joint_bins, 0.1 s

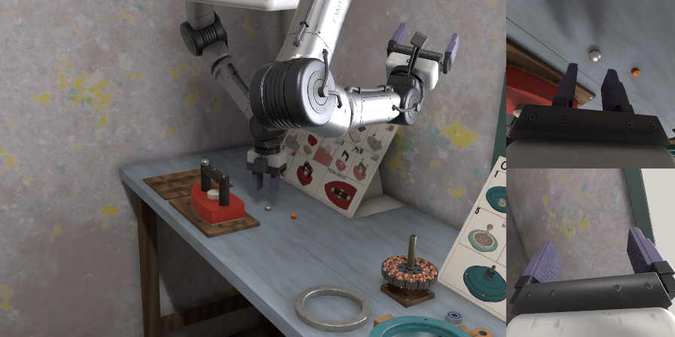R joints -51 16 4 133 9 46 14, 230 -275 515, 76 16 62, 30 -95 -12, 94. L joints 33 34 -108 93 27 -55 -69, 223 168 67, 0 1 -100, 36 -93 -1, 36. Torso joints 654. Base. Camera -880 -968 696, 64 69 -34, 74 -68 1

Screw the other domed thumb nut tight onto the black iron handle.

128 128 128 128 128 128 128 255 127 126 128 124 129 130 128 97 128 128 128 128
